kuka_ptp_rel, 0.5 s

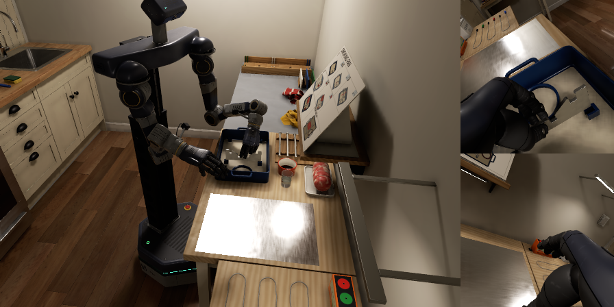R joints -31 14 59 126 30 -79 -25, 483 -236 222, 47 21 -85, 87 3 49, 96, tips 15 -12 123, 21 106 124, 4 106 125, -13 107 122, -28 104 102. L joints 41 14 -41 102 49 -97 -45, 393 110 63, -16 -13 -98, -47 88 -4, 0, tips 15 -37 124, 24 -53 124, 5 -52 125, -10 -42 56, -22 -42 51. Torso joints 660. Base. Camera 1055 -974 961, -46 68 -57, 82 57 1

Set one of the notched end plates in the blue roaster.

L: PTP_REL {A1 0.73, A2 -0.70, A3 0.23, A4 -0.31, A5 0.85, A6 -0.11, A7 -3.06}
L: GRIP(0.0)
L: SET_ring({ring_x 0.4, ring_y -1.1, ring_z -1.1})
